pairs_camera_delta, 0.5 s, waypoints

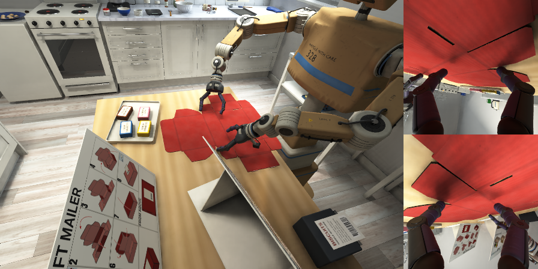R 50 -127 992, -16 99 4, 93 17 -33, 96, tips 0 -59 145, 0 54 147. L 101 21 847, -58 22 78, -44 72 -53, 97, tips 0 59 145, 0 -54 147. Base. Camera 1465, 6 -71 -70

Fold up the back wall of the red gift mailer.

R: position x=+49 y=-5 z=+16 rotation rx=+0.0 ry=+0.8 rz=-1.1 grip=-17 thumb thumb_x=+0 thumb_y=+7 thumb_z=+1 index index_x=+0 index_y=-1 index_z=+0 | L: position x=+50 y=-6 z=+18 rotation rx=+0.9 ry=+0.9 rz=-0.8 grip=-8 thumb thumb_x=+0 thumb_y=-8 thumb_z=+1 index index_x=+0 index_y=+0 index_z=+0
